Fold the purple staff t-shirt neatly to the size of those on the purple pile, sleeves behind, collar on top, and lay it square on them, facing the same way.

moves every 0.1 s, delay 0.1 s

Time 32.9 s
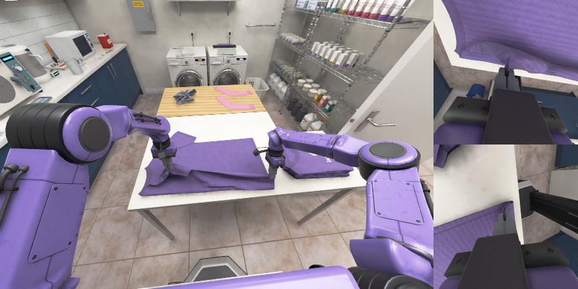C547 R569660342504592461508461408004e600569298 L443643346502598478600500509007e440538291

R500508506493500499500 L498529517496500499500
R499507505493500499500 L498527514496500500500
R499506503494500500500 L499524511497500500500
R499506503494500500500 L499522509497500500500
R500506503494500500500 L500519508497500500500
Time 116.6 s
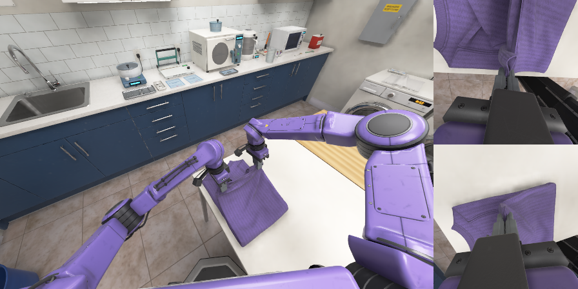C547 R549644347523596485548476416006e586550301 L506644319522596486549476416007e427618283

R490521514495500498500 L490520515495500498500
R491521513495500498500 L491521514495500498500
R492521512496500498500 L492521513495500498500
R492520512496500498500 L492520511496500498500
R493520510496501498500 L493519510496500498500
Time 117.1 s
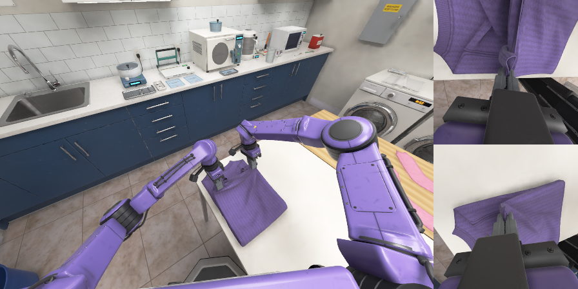C547 R545652353526594479547468418006e576558307 L502653325525594479547469418007e427618283

R493519510496501498500 L493519509496500498500e500499501
R494517508497500498500 L494517508e501498502
R496512506498500499500 L496512506498501499500
hold
hold
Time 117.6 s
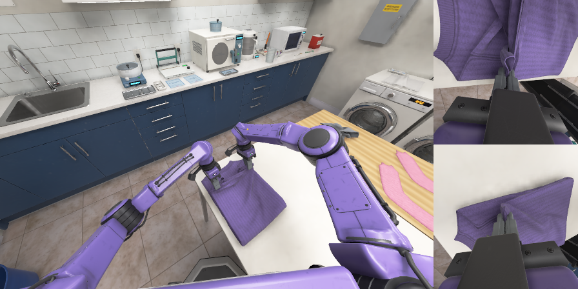C547 R543660356528592473546463419006e567567309 L500660329527592474546463419007e427618283

hold
hold
hold
R500502501 L498502502
R500503501499500501500 L497503505499500501500
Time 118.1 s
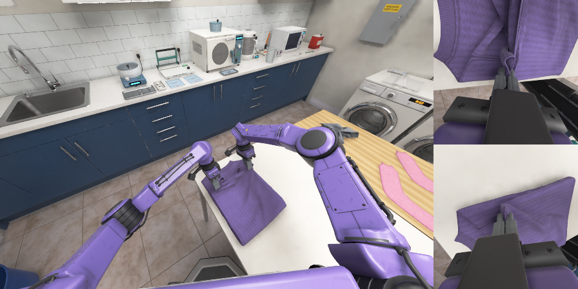C546 R543660357528592473546463419006e566568310 L500660329527592473545463419007e427618283

R499504501 L495504507
R499505501499500502500 L495504508499500502500
R499505501 L495505508499500502500
R500505501499501502505 L495505507499500502504
R500503501500501502500 L496504506500500502500
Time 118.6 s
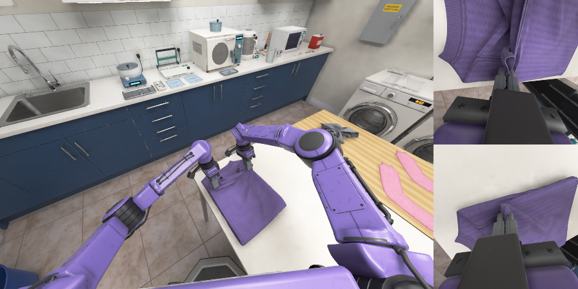C547 R543662357526592472546463420006e566570310 L498662332526592472546463419007e428617284

R499502501502500503513 L497502504502500503513
R499502501503500503500 L498502503503500503500
R499501501504500504512 L499501501504500504512
R499501501504500504500 L499501501504500504500
R499501501504500504500 L499501501505500504500
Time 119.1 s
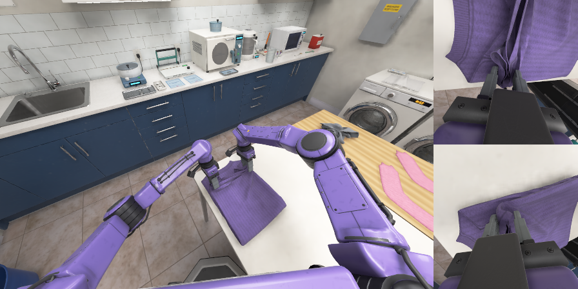C547 R542663357523594474547466419034e568570310 L497663333523594474547466419034e429616285

R498503503506500505500 L499503503506500505500
R497504504507500506505 L498504505507500505505e501503498
R497505506509500507500 L496505506509500506500
R496506506509500507503 L496506506509500507503
R496506507510500507500 L496506506510500507500
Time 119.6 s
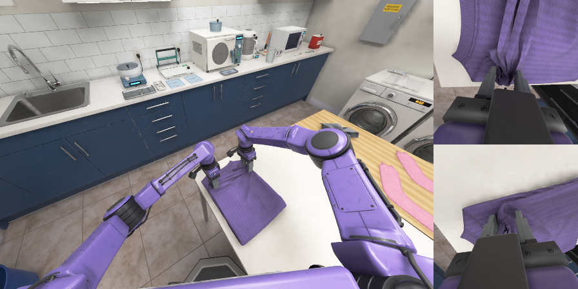C547 R542664358517597481549475417039e573569309 L496664335517597481549475417039e429616285

R495505507509500507500 L496506507509500507500
R494504509508500506500 L495504508508500506500
R493503511506500504500 L494503509506500504500
R492503513505500503500 L493503510505500503500
R491503514505500503500 L492503511504500503500
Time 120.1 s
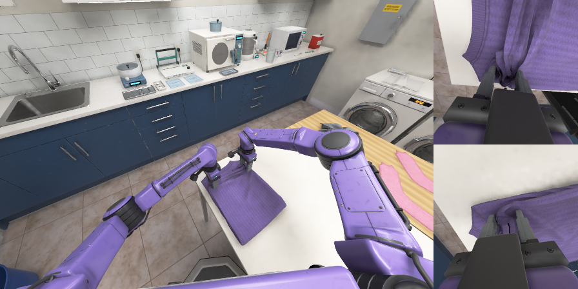C546 R540666362508599493551490414042e578569308 L495666338508599493551490414042e428616285

R491503515505500503500 L493503511504500503500e502501499
R491502514504500503500 L493502511504500503500
R491502514504500502500 L494502510505500502500
R491502514504500502500 L493502511505500502500
R491501515505500502500 L492502512505500502500
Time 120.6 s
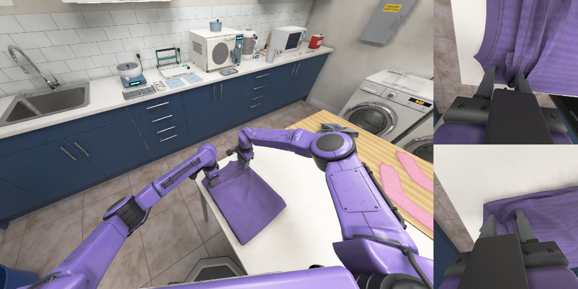C547 R536667367504600499551497414042e576571308 L492667342504600499551497414042e428616285

R491501515506499502500 L491501514505500502500
R491501515506499502500 L491500515505500502500
R491501515506500502500 L491500515506500502500
R491500515506500502500 L491500515506500502500e498500500
R491499516506500502500 L491500515506500502500
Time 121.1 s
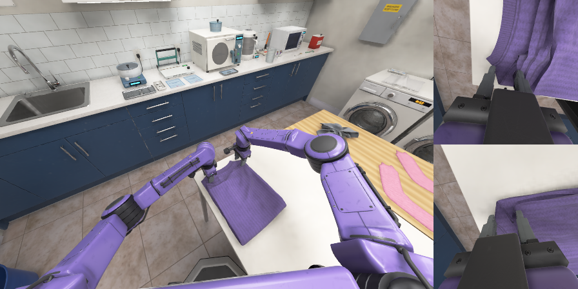C547 R533668373502600506551504414042e573573309 L489668347502600506551504414042e428615285

R490499515506500502500 L491500515506500501500
R491499515506500501500 L491499514506500501500
R494495509504500501500 L494494510
R498490504503500501500 L497489504503500501500
R500485499502500501500 L500485499502500501500
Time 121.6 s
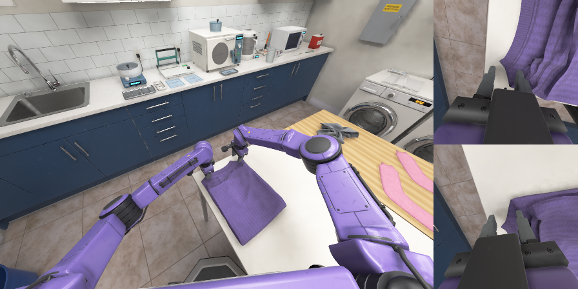C547 R530667379500599513551511415042e571575309 L485667353500599513551511415042e426614286

R502483496502500501509 L502483496501500501509e499498501
R504482493500500501500 L504483493499500501500e502498501
R506483490497500501510 L506483490497500501510e504498502
R508483488495500501500 L508484488495499502500
R508484487494500502509 L508484487495499502509
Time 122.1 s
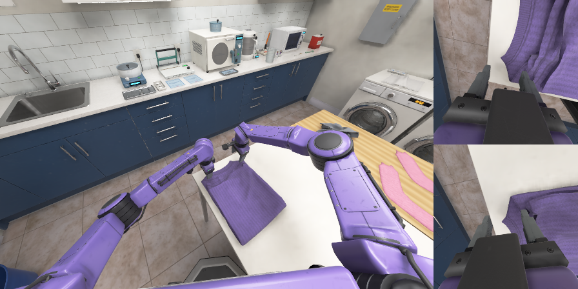C546 R530661378499599515551513415061e575570308 L486661351499599514551513415061e426614286

R508484487494499502500 L509484487494500502500
R508485487494499502500 L508484487495500501500
R506489490 L506488490496500501500
R503493494497500500500
hold
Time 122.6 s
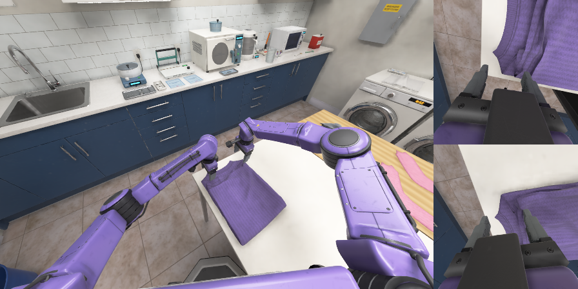C546 R533655373496600507551508415070e580566307 L489655346497600507551508414070e427611288

hold
hold
hold
R500503500499500500500 L500503500499500500500
R500507500498500499503 L500507499498500499503
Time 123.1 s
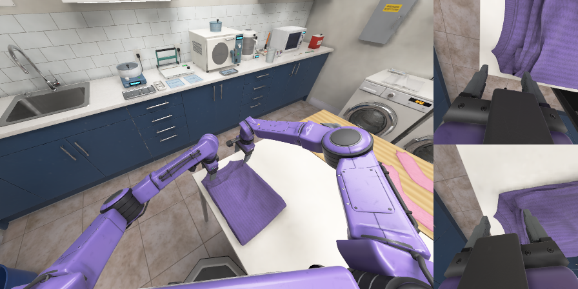C547 R534655372497600506551507414070e580565307 L489655346496600506551507414070e428610289

R500512500 L499512499497500498500e502506496
R500515500497500498500 L499515498497500498500e502508495
R501517499496500498500 L499516498496500498500e502508495
R501517499496500497500 L500518497496500497504e502507496
R501519499495500497500 L500518497495500497500e502506496
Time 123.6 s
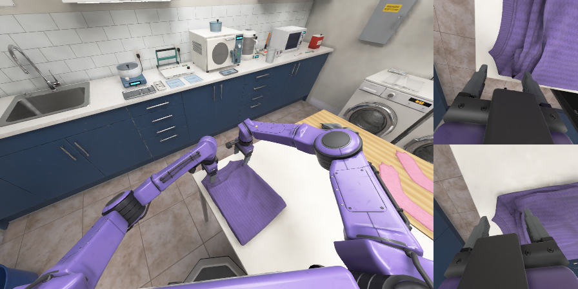C547 R534659372499600502551502414073e577568308 L489659345498600502551503414077e429612287

R500519500496500497504 L500519497495500497500e502505496
R501520500495500497500 L499520497495500497500e503506496
R501519500496500497500 L499520497496500497504e503506496
R501518500496500497500 L499519497496500497500e503506496
R500517499496500497500 L499517497496500497500
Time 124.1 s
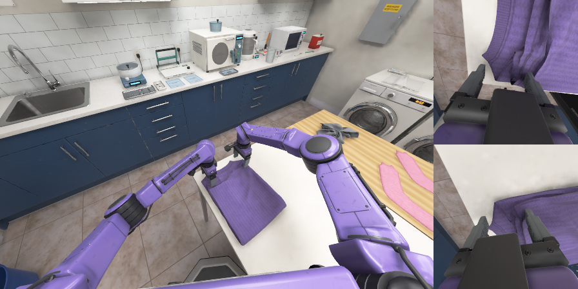C547 R534667372503600495551495414077e571574309 L489667344502600495551495414081e430615286

R500515499497500498500 L499515498
R500513499497500498503 L499512498497500498500
R500508500 L500508499
hold
hold
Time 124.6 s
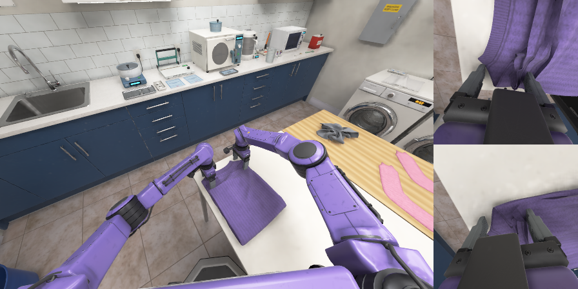C546 R534672372505599491551490415080e565580310 L489672344505599491551490415081e431616285

hold
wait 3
R501502499500500500492 L501503498499500500492
R502502497500500500485 L501503497499500500490
R503503496 L502503496499500500490
R503502496500500500492 L502503496500500500490
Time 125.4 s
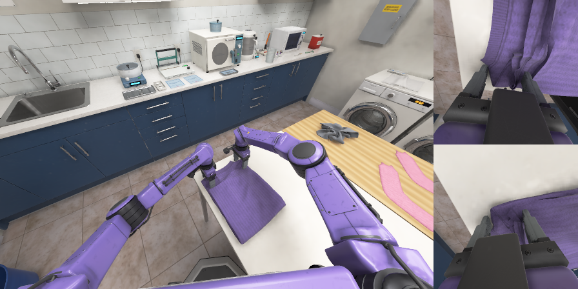C546 R534672372506599491551489415065e565580310 L489672344506599491551490415071e431616286

R503503496 L502503496
R503503496500500500493 L502503496500500501490
R504503496 L502503496500500501490
R504504496500500501493 L502504496500500501493
R504504495 L502504496
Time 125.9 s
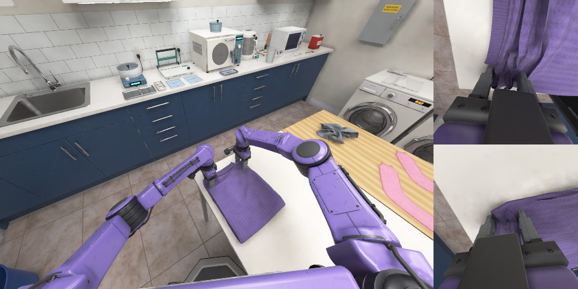C546 R535672370506599491551489415050e567579310 L490672342506599491551489415051e430616285

R504504495500500500493 L502504496500500500492
R504504495500500500500 L502505496
R504505496500500500493 L502505496500500500493
R504505496 L502505496
R504506496500500500493 L502506496500500501491e501505496
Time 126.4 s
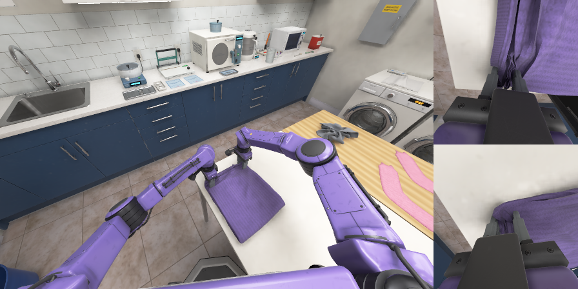C546 R536672369506599491551489415030e570578310 L491672341506599491551489415032e430617285

R504506496 L502506496
R504506496500500500490 L502507496500500501490
R503506497500500500490 L501507497500500501490
R502507498500500500491 L500507498500500501492
R502507499500500500492 L500507499499500501492
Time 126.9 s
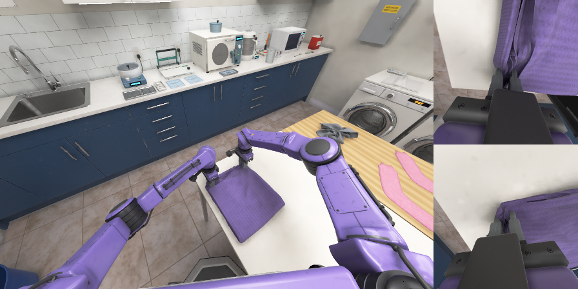C546 R538672367505599491551490415017e572576310 L492672339506599492551490414016e430618285

R501508500500500500494 L499507500499500501494
R501508500500500500494 L499507500499500501494
R501507500500500500494 L498508500499500501495
R501508501499500500494 L498508501500500501495
R501508501499500500495 L498508501500500501495
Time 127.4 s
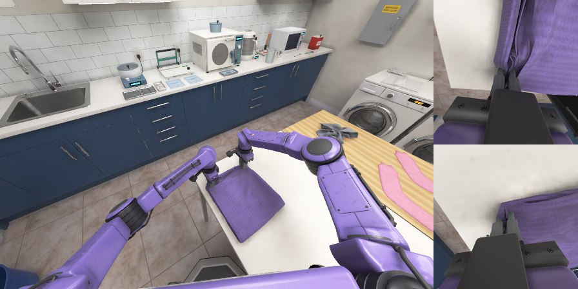C546 R538672367505600492551490414010e573576310 L492672339506599491551489414010e430618285

hold
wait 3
R501502499 L499502500
R502497498 L499497499
R502491498 L500491498
R503486497 L500486497e498498501
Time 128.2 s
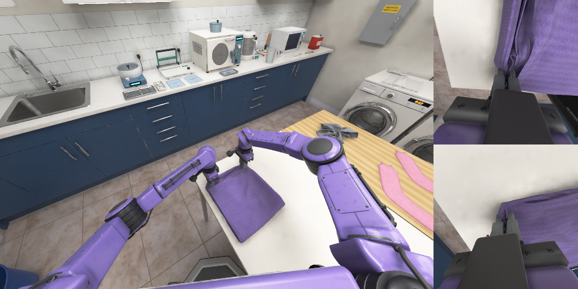C546 R538671367505599491551490414010e573575310 L492671339506599492551490414010e430618285

R503481495 L501482496e499497502
R503478494 L502478495e498496503
R503476494 L503476495e497494504
R504475494 L503475494e497493505
R504474493500500500500 L503474494e497491506
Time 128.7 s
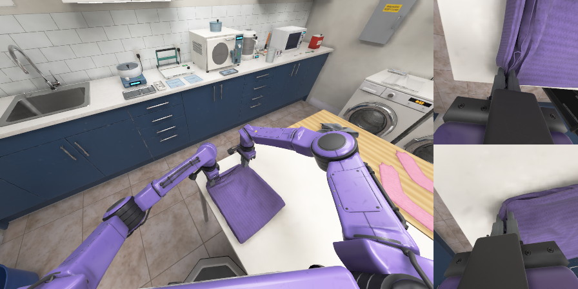C546 R539665364505599491551490415009e577570308 L493665337506599492551490414009e428616285

R505472493 L504473493e496490506
R505471491501500501500 L505472491500500501500e496489507
R506471490 L506471490501500501500e497489507
R506471488501500501500 L506471489e497488508
R507470488501500501500 L507470488501500501500e496486508
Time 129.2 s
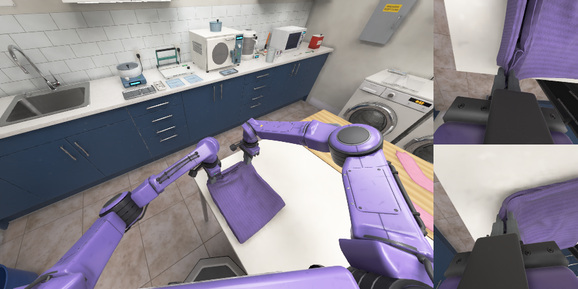C547 R541653361505600492551491415009e584562305 L495653334505600492551491414009e427613287

R507469487501500501500 L507469487501500501500e496484509
R508468487501500501500 L507468486501500501500e497482510
R508467486501500501500 L507468485501500502500e497481510
R508467485 L507467485501500502500e497479510
R507466485501500501500 L507467485502500502500
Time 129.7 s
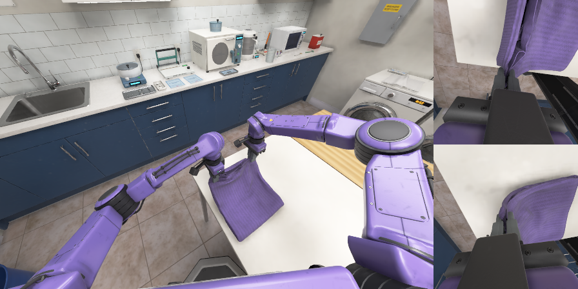C547 R543641356503600494551494414009e591554300 L497641329504600494551493414009e425606290

R507466485501501501500 L506466486
R507465484502501501500 L505466485501501501500
R507465484502502501500 L505465484501502501500e498473510
R507465483 L505465484501502501500e499473509
R507465483501502500500 L506465484502502501500e499473508
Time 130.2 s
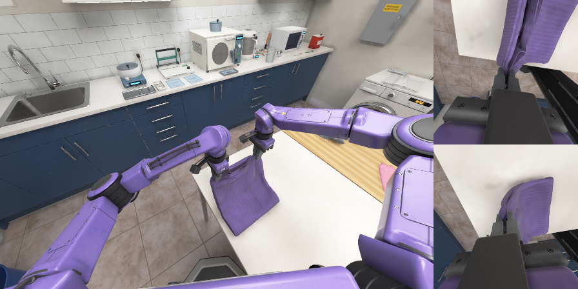C547 R546628350502600497550497414009e599547293 L500628323502600497550496414009e424596295

R507465483501502500500 L505465485e501470508
R506465483501502501500 L505464486501502501500e500470507
R506464484501502501500 L504464489501502501500
R505464486501502501500 L503464491501502501500
R504464488501503500500 L501465494501503501500
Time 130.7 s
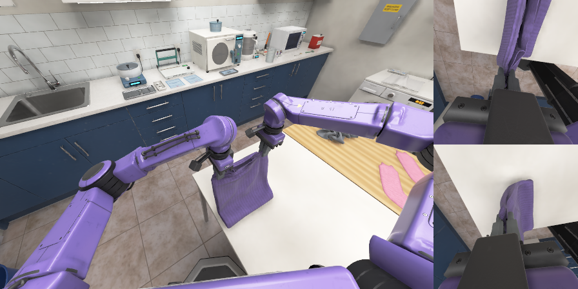C547 R549614344501600499548499412009e605541285 L502614318501600499548498412009e424585298

R502464489501504500500 L499465497501504501500e499462503
R500464490500506500500 L496464499501506500500
R497463490500507500500 L492463501500507500500
R494463490500508500500 L489463502500507500500
R492464490500508500500e494483492 L486463503500507500500
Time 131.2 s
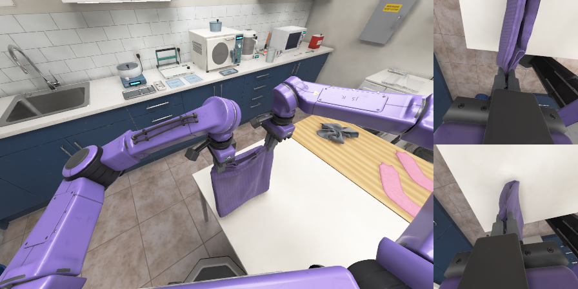C547 R549600339500600500543500410009e607537279 L501600316500600500543500410009e423572299

R490466491499507500500 L484465504500507500500e488468494
R489468491499507500500 L482468504500507500500
R487472492499507500500 L482472505500507501500
R487475493500508500500 L482475505500508501500
R486479493500508500500 L482479506500509501500e488480492
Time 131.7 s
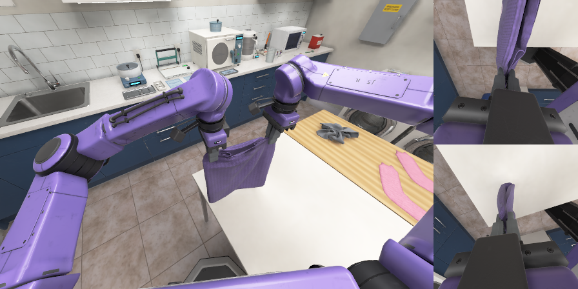C547 R546587336500600500534500406009e605531276 L495587318500600500534500406009e419560297

R485481494500509500500 L481481507500509500500e487483492
R484483494500509500500 L480484507500509500500e485484491
R482485494500509500500 L478485508500509500500e485486491
R481487493500509500500 L478487508500509500500e486490492
R481488493500509500500 L478488509500508500500e486492492
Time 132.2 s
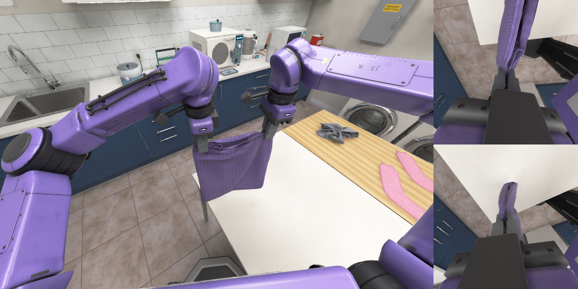C547 R540579334500600500523500403009e601527276 L488580321500600500523500403009e414554294

R482490493500508500500 L478490509500508500500e487492492
R482491494500508500500 L479491509500507500500e488491492
R483493494500507500500 L480493509500507501500e488493492
R484494494500506500500 L482494508500506501500
R489496496500504500500 L487496505
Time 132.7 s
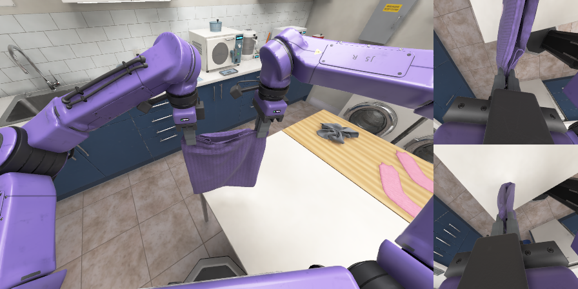C547 R533575331500600500512500401009e597524277 L480576324500600500512500401009e409550291

L492497503500503500500
hold
R500500499
hold
R500500499500501500500 L500500500
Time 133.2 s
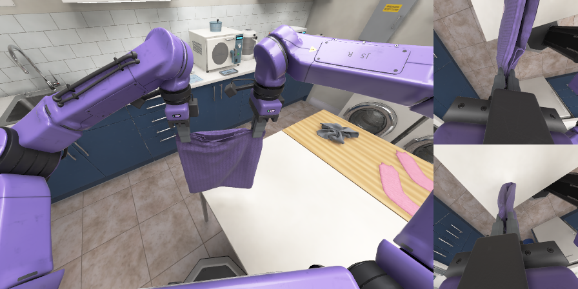C547 R530575330500600500509500400009e595524278 L476575326500600500508500400009e407550290

hold
hold
hold
hold
hold
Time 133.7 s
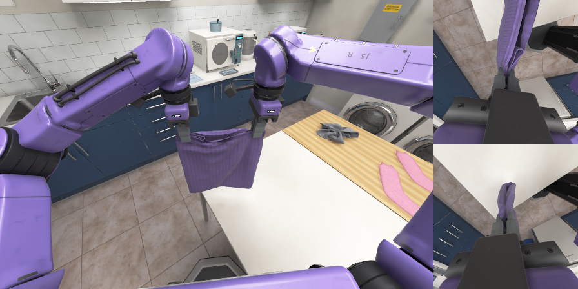C547 R530575330500600500508500400009e595524278 L476575326500600500508500400009e407550290

hold
hold
B500500498
B500500494
B500500489
B500500483
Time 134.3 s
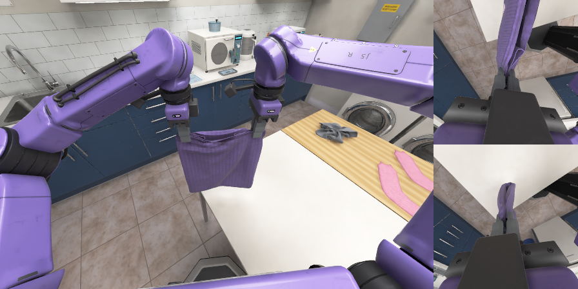C547 R530575330500600500508500400009e595524278 L476575326500600500508500400009e407550289

B500500477
L501500500 B500500472
B500500467
R501500500 B500500462
L501499499 B500500457
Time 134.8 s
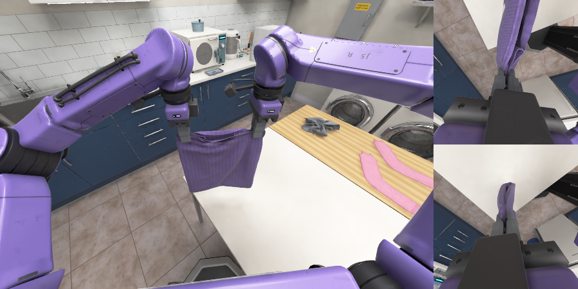C547 R530575330500600500508500400009e595524278 L476575326500600500508500400009e407550290

B500500453
R502499499 B500500449
L501500500 B500500444
R501499499 B500500440
B500500436
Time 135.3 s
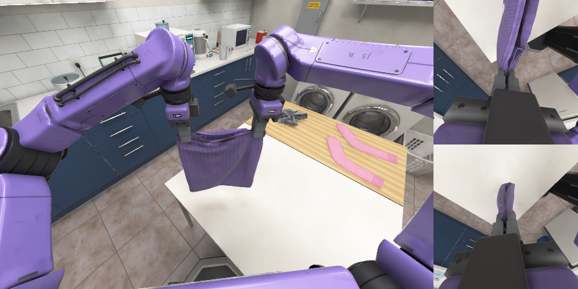C547 R530575330500600500508500400009e594524280 L477575326500600500508500400009e406550288

B500500432
B500500428
B500500425
L501499499 B500500422
R501500499500501500500 B500500420
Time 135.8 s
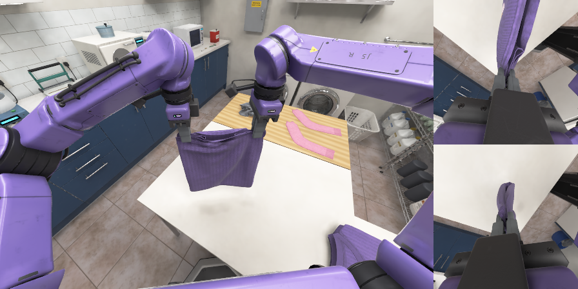C547 R530575330500600500508500400009e594524280 L477575326500600500508500400009e405550287

B500500417
B500500415
B500500413
B500500411
B500500410
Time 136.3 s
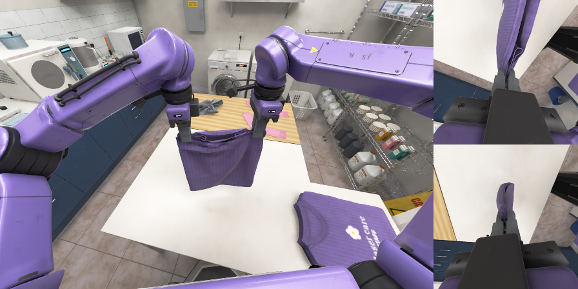C547 R530575330500600500508500400009e594524281 L477575326500600500508500400009e405550287

B500500409
B500500408
B500500407
B500500408
B500500408
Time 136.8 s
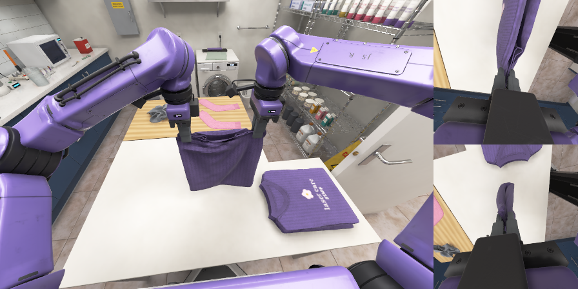C547 R530575330500600500508500400009e596524278 L477575326500600500508500400009e407550290

R500499499 B500500409
B500500409
B500500411
B500500412
B500500415
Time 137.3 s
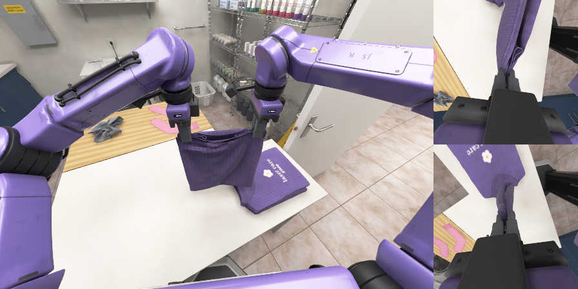C547 R530575330500600500508500400009e594524280 L477575326500600500508500400009e405550287

B500500417
B500500419
B500500422
B500500425
B500500428
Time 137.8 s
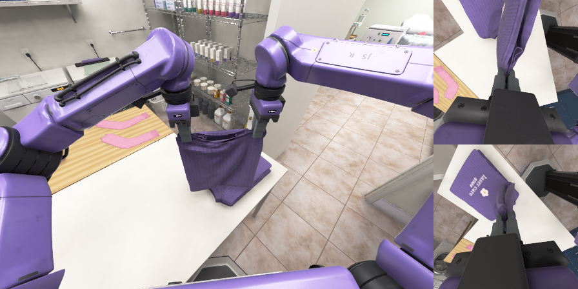C547 R530575330500600500508500400009e594524280 L477575326500600500508500400009e405550287

B500500432
B500500436
R499499500 B500500440
B500500443
L499500499 B500500448
